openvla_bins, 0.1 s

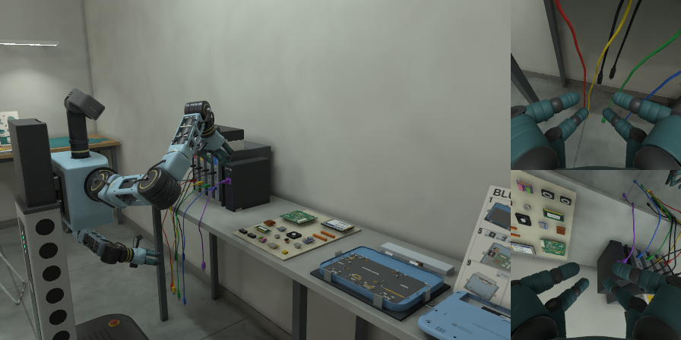R -121 -28 1410, 28 72 64, -85 -12 52, 36, tips 19 -26 111, 19 26 111, -19 18 131, -19 -18 131. L -426 382 1733, 66 23 71, 72 5 -69, 37, tips 19 27 111, 19 -26 111, -19 -18 131, -19 18 131. Base. Camera 1324, -1 -97 -24

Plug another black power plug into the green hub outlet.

128 128 128 128 128 128 83 128 128 128 128 128 128 128 128 128 128 128 128 136 125 132 132 129 128 85 128 128 128 128 128 128 128 128 128 128 128 128 128 128 128
